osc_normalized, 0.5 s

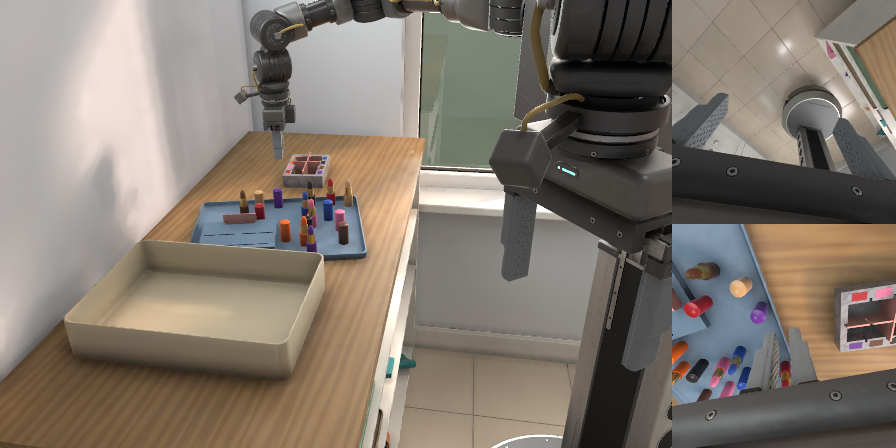R 399 -677 992, 0 -1 -100, -47 -88 1, 13. L 562 394 1260, 0 0 -100, 0 -100 0, 110. Base. Camera 868 658 1519, -37 -81 -46, -90 43 -3

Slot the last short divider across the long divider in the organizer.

[0.524, 0.442, -0.013, -0.001, 0.003, 0.070, 0.77, 0.000, 0.000, 0.000, 0.000, 0.000, 0.000, -1.00, 0.000, 0.000, 0.000]
